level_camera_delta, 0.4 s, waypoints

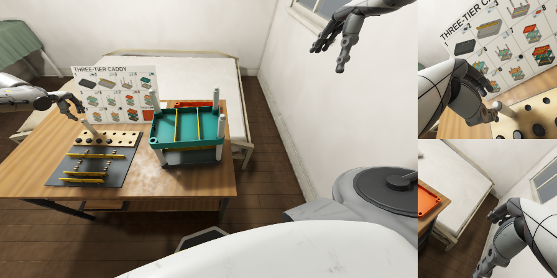R 324 182 432, 0 100 0, 1 0 100, 104, tips 9 -10 133, 25 112 135, 6 113 135, -11 113 131. L -603 470 513, 0 100 0, 12 0 -99, 34, tips 14 -25 134, 26 -76 136, 7 -76 136, -11 -43 71. Base. Head -17 52. Camera 626, 0 79 62, 100 0 0

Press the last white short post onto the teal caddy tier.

R501500499i500500500m500500500r500500500 L500504500500500500501t500500500i500499500r500500500 B500500500
